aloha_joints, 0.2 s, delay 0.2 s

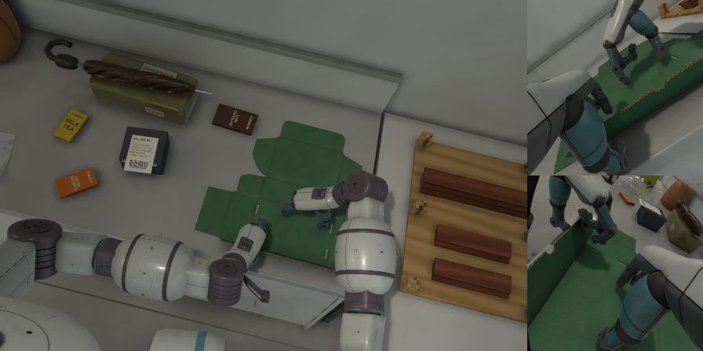R joints 18 42 -1 89 78 -92 -71, 529 -431 35, -9 1 -100, 24 97 -1, 56, tips 21 6 153, 21 110 155, 8 54 92. L joints 50 4 -93 104 -8 -88 82, 433 -292 33, 20 -7 -98, -94 25 -21, 31, tips 24 -23 134, 24 -93 135, 9 -54 93. Torso joints 559. Base. Camera 32 -229 1342, 43 -5 -90, 7 -99 9
[0.872, 0.078, -1.615, 1.817, -0.137, -1.539, 1.429, 0.26, 0.024, -0.023, 0.134, 0.024, -0.093, 0.135, 0.009, -0.054, 0.093, 0.308, 0.727, -0.016, 1.562, 1.360, -1.600, -1.237, 0.47, 0.021, 0.006, 0.153, 0.021, 0.110, 0.155, 0.008, 0.054, 0.092, 0.559, 0.000, 0.000, 0.000]

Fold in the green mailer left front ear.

[0.849, 0.175, -1.607, 1.856, -0.153, -1.544, 1.469, 0.25, 0.024, -0.024, 0.133, 0.024, -0.092, 0.135, 0.009, -0.054, 0.093, 0.219, 0.723, 0.049, 1.559, 1.339, -1.490, -1.322, 0.48, 0.021, 0.006, 0.153, 0.022, 0.111, 0.155, 0.009, 0.054, 0.093, 0.560, 0.000, 0.000, 0.000]
